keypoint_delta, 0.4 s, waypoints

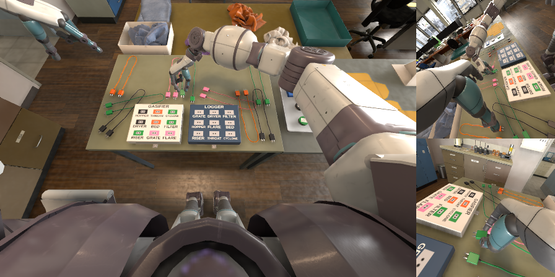R -148 621 542, 1 94 -35, -100 2 3, 8, tips 20 37 153, 24 77 154, 9 55 79. L -468 347 467, 0 100 0, -97 0 -26, 85, tips 22 14 152, 22 -129 153, 8 -54 93. Base. Head 0 69. Camera 696, 0 93 36, 100 0 0

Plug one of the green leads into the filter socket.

R490452425490516571507515571t502515496i502486496m500500500 L499501500505501502496501500t500500500i501500500m500501500 B500500500
